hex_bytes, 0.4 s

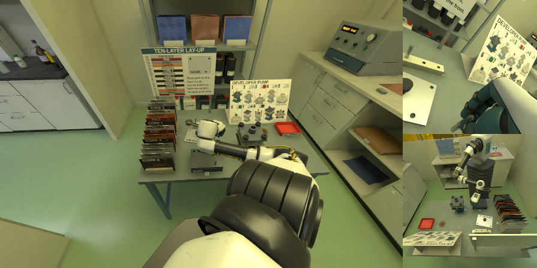R 69 578 554, 8 98 17, 43 -19 88, 0, tips 15 39 124, 22 54 125, 4 52 125, -13 48 122, -27 51 109. Base. Head -52 46. Camera 706, 0 72 69, 100 0 0

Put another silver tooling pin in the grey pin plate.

6426597D98037E1908FFF800800800800800800800800800800800800800800800800800800800800
